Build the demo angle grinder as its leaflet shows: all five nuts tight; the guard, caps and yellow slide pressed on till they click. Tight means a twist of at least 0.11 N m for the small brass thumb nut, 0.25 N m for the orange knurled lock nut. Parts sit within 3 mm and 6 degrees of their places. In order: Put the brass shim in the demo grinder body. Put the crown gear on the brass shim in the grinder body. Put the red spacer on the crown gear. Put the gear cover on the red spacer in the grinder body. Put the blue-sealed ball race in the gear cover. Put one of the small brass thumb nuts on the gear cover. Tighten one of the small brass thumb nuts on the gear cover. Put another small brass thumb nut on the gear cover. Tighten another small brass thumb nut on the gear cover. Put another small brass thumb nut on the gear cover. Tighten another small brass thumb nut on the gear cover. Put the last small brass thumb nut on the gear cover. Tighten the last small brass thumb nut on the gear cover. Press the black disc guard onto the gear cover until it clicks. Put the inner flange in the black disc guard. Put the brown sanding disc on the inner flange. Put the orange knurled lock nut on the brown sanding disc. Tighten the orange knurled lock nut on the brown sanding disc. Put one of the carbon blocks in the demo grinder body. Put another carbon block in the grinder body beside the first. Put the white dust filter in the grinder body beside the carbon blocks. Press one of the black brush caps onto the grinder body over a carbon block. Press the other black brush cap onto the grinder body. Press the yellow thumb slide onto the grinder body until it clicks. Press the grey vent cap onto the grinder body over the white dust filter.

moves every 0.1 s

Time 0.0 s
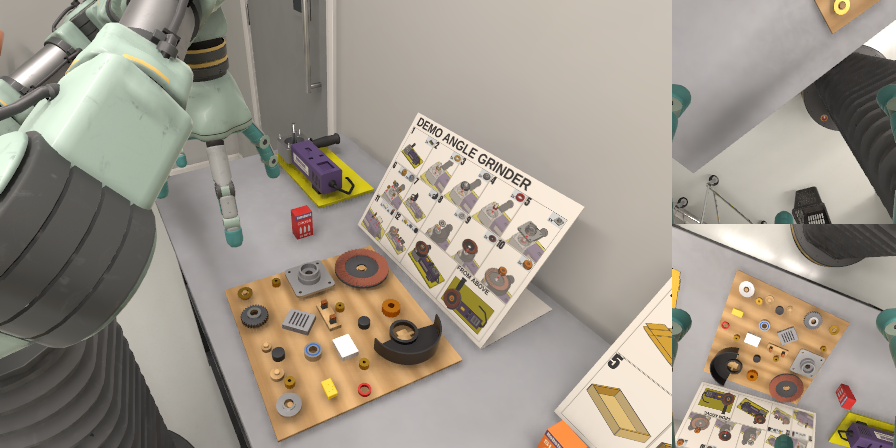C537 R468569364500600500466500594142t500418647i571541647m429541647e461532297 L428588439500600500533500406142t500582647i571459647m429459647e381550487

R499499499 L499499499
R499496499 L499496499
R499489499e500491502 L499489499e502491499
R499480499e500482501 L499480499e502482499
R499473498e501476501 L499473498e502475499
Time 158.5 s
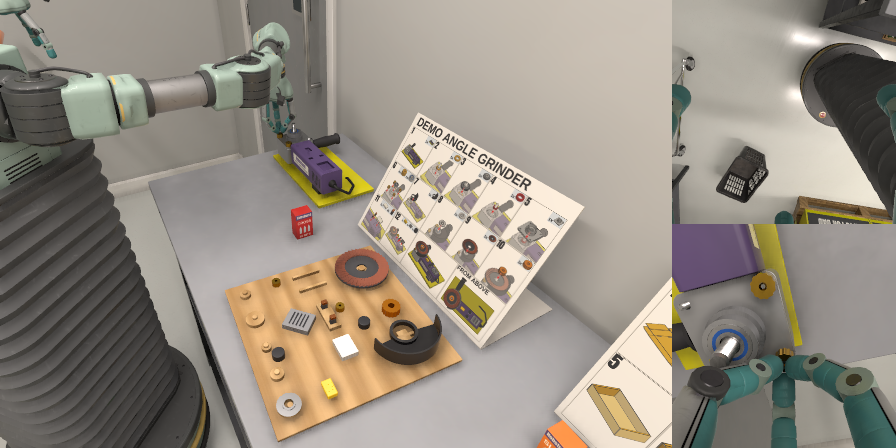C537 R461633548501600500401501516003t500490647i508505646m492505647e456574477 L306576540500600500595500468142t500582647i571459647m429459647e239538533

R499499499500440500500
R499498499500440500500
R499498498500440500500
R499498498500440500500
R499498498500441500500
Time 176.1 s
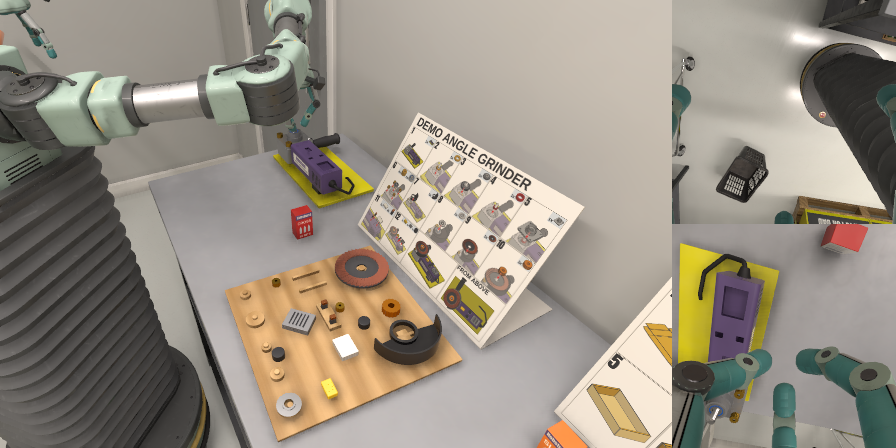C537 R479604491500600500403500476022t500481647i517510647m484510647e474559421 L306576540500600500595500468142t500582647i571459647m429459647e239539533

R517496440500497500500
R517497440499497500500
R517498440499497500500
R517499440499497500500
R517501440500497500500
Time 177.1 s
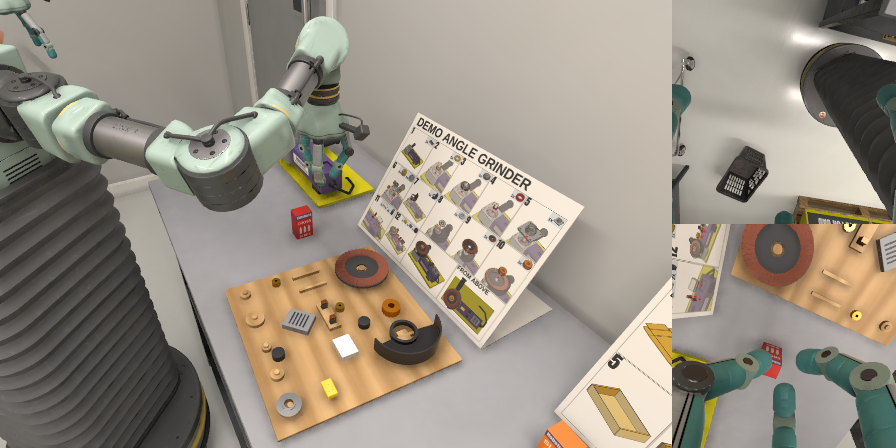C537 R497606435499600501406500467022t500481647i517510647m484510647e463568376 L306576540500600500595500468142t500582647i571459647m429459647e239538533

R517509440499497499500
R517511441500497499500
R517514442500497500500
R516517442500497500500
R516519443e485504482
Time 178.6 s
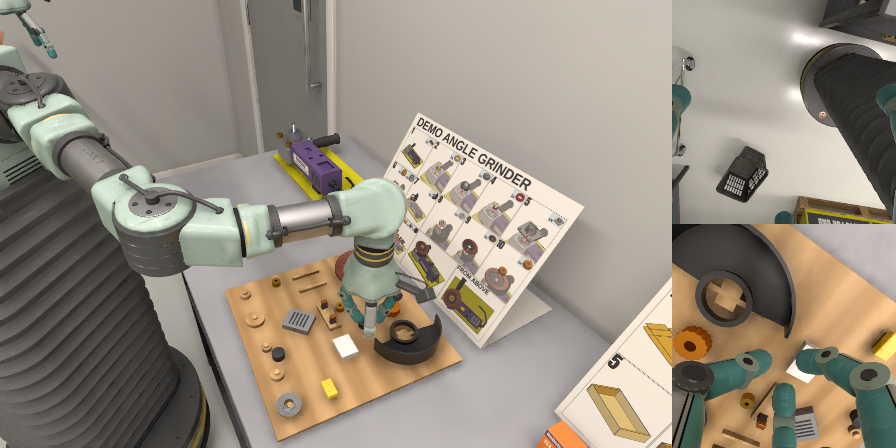C537 R516641375499600500411500455022t500481647i517510647m484510647e448578358 L306576540500600500595500468142t500582647i571459647m429459647e239539533

R499501499
hold
hold
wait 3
R498497500
hold
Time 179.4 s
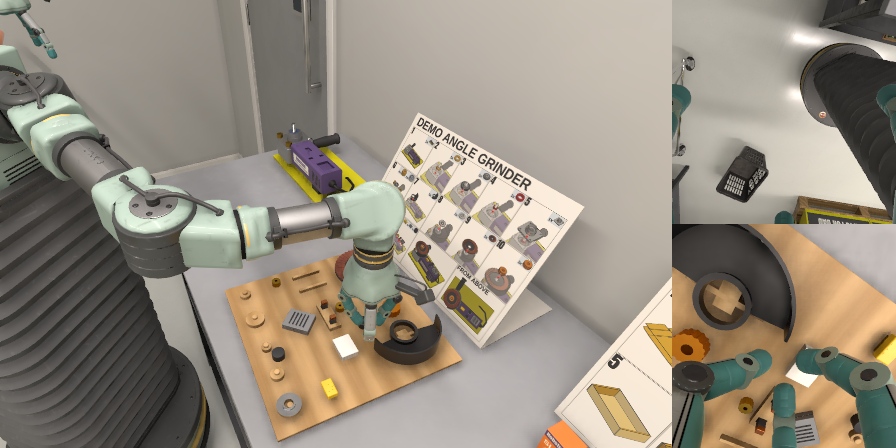C537 R516642375500600500411500455022t500481647i517510647m484510647e448578358 L306576540500600500595500468142t500582647i571459647m429459647e239539533

hold
hold
B501501500
B507507500
B517518500
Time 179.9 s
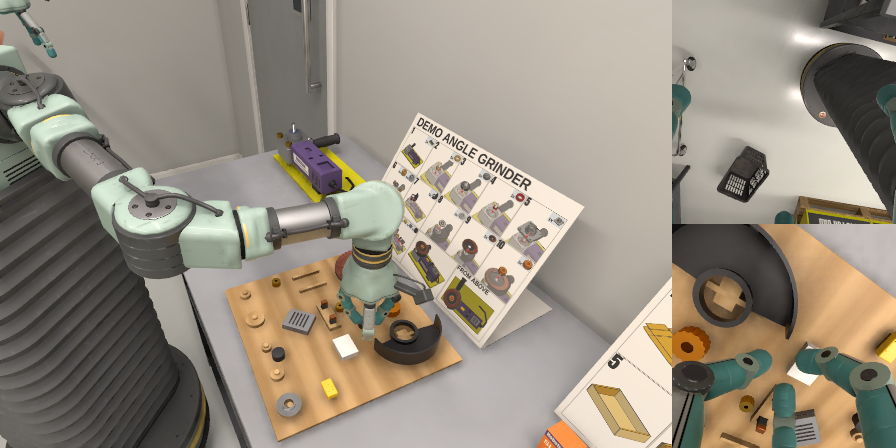C537 R515643377500600500411500455022t500481647i517510647m484510647e447578359 L306576541500600500595501468142t500582647i571459647m429459647e239539534

B526528500
B531534500
B531534501
B526527501
B515516500
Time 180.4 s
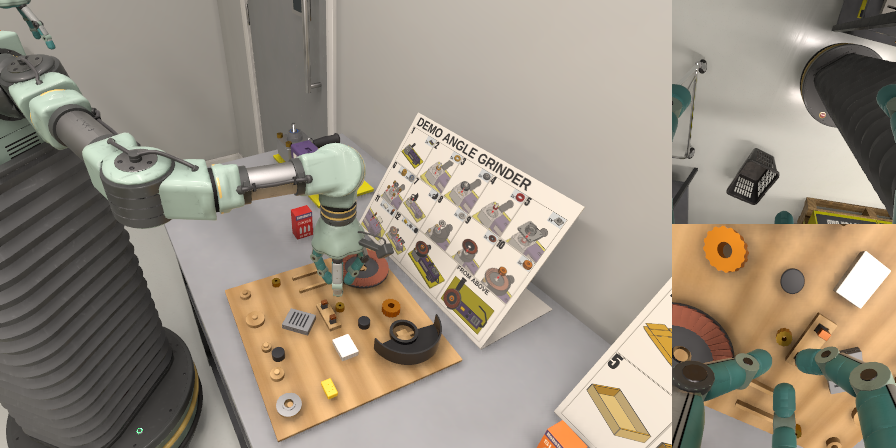C537 R503640399501600499411500455022t500481647i517510647m484510647e437578378 L292578564501600499595499469142t500582647i571459647m429459647e228539553

hold
hold
hold
hold
hold
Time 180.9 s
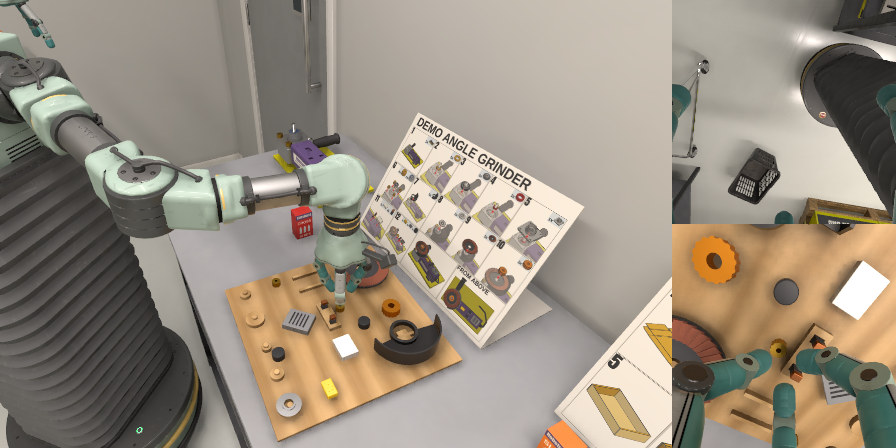C537 R504642396500600500411500455022t500481647i517510647m484510647e436578379 L295576561500600500595500468142t500582647i571459647m429459647e227539555

hold
hold
hold
hold
hold
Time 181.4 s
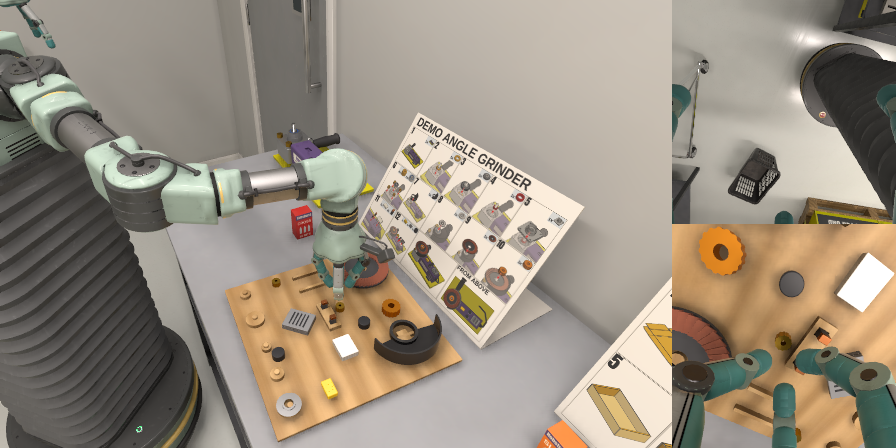C537 R504642397500600500411500455022t500481647i517510647m484510647e436578380 L294576562500600500595500468142t500582647i571459647m429459647e227539555

hold
R498505501
R498512501
R498517500
R499515500
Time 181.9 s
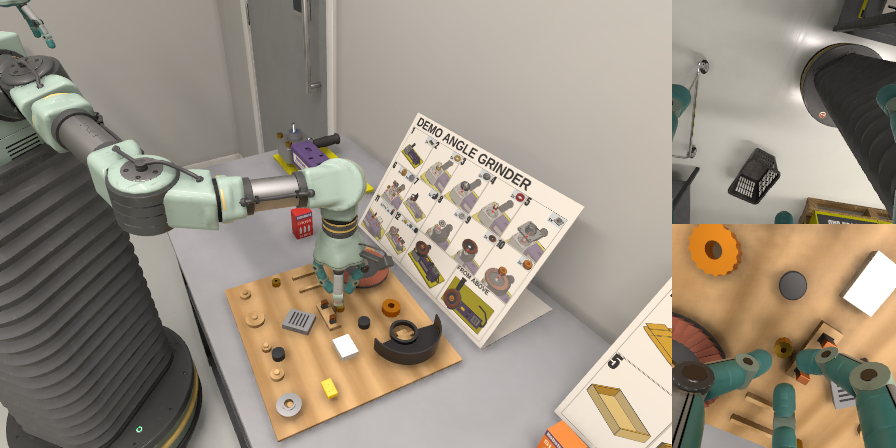C537 R504647398500600500411500455022t500481647i517510647m484510647e436580380 L294577562500600500595500468142t500582647i571459647m429459647e227539555

R499509500
hold
hold
hold
R499504499
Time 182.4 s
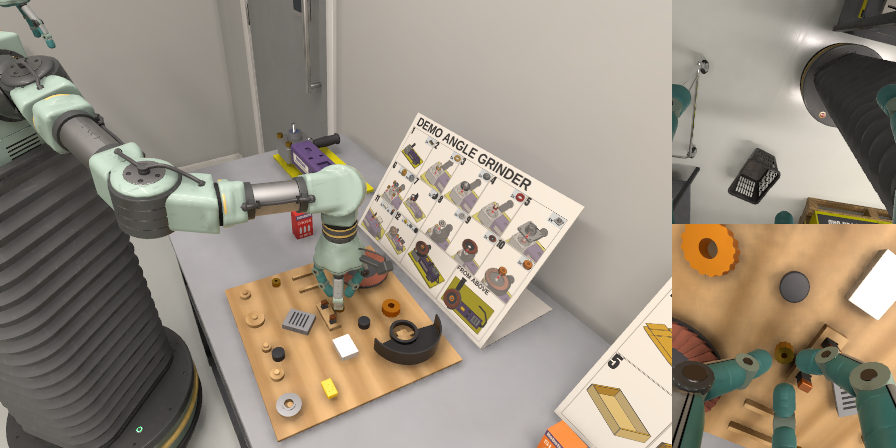C537 R504649398500600500411500455022t500481647i517510647m484510647e436582380 L294576562500600500595500468142t500582647i571459647m429459647e227539555

R500511498
R500513499
R499510499
R499506499
R499504499
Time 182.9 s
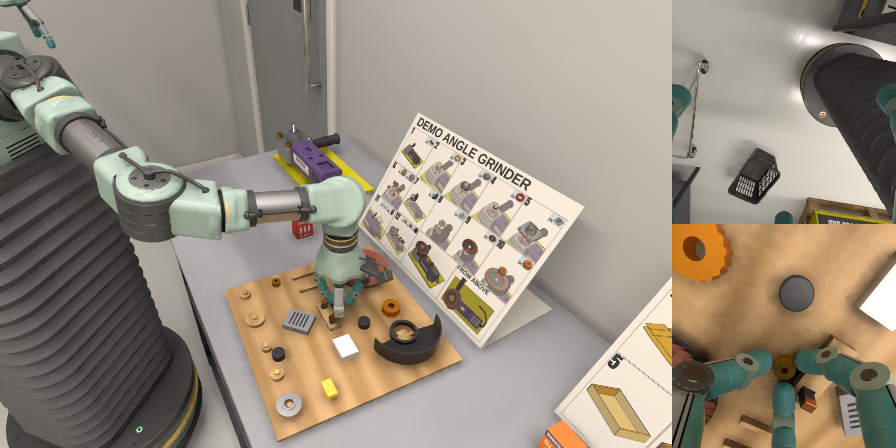C537 R504654397500600500411500455022t500481647i517510647m484509646e436584381 L294576562500600500595500468142t500582647i571459647m429459647e227539555

hold
hold
hold
Rt500505500i495497500m504498501
hold
Rt500506500i494497499m504498500
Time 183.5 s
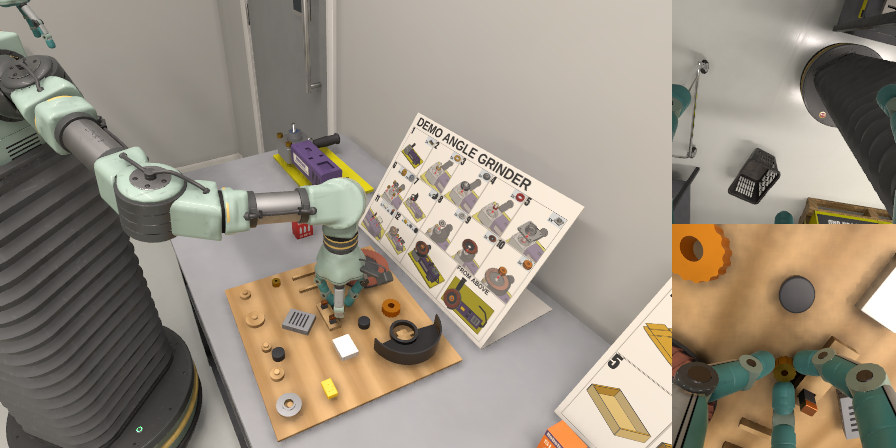C537 R504654397500600500411500455016t500484647i514508647m486508647e436584382 L294576562500600500595500468142t500582647i571459647m429459647e227539555

Rt500501499i498499499m503498499
R498497499t500504498i495497497m506497497
R498495499t500507497i491494495m510495495
R499491500t500509495i488493493m512493493e500500500
R499487500t500509496
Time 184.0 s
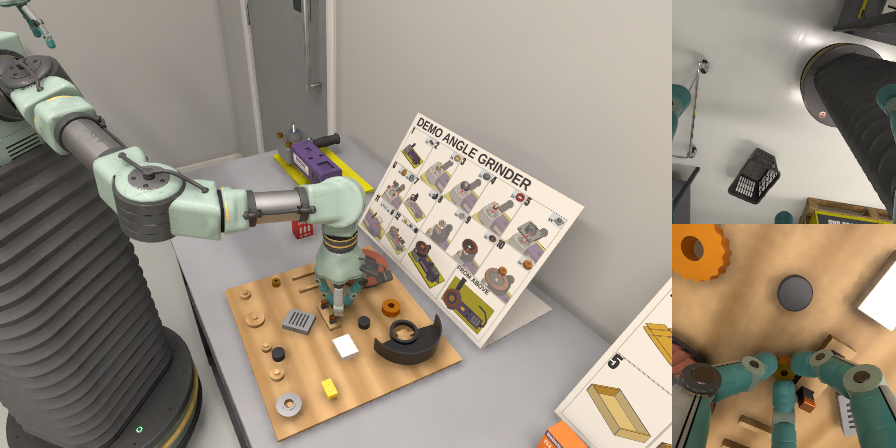C537 R504653397500600500411500455013t500486647i513507647m488507647e436584381 L294576562500600500595500468142t500582647i571459647m429459647e227539555

R499485500
R498484499
R499486500i489493494m510495495
R499491500
hold
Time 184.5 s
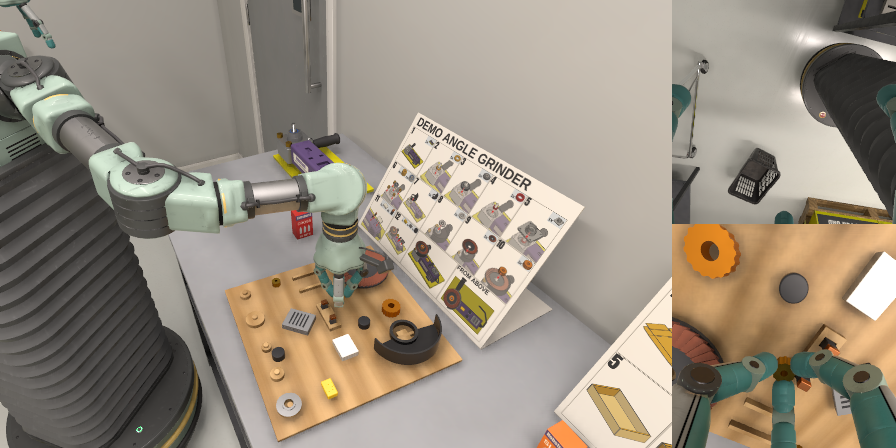C537 R504648397500600500411500455012t500486646i512507647m488507646e436581380 L294576562500600500595500468142t500582647i571459647m429459647e227539555

hold
R498489506500498500500
R496480515500495500500
R494475531500491500500
R492477544500489500500e508491507
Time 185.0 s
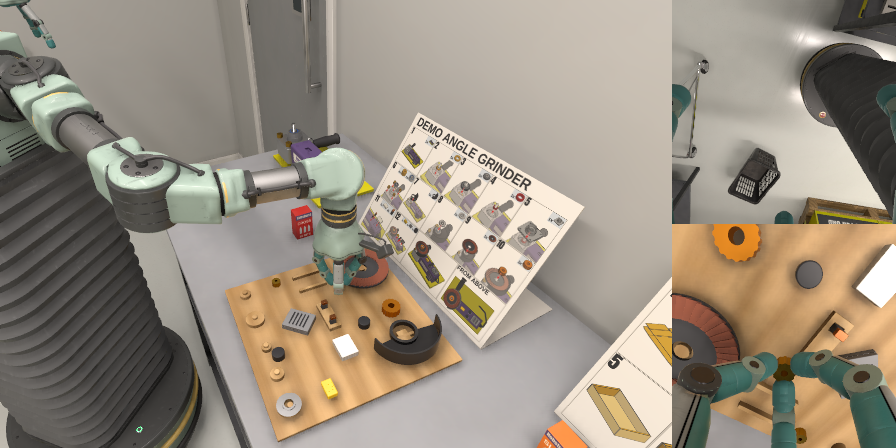C537 R503642403500600500413500450012t500486646i512507647m488507646e436578380 L294576562500600500595500468142t500582647i571459647m429459647e227539555

R492480553500488500500e511493511
R492482557501487500500e514496515
R491486557500487500500
R490487558500487500500
R490488558500487500500
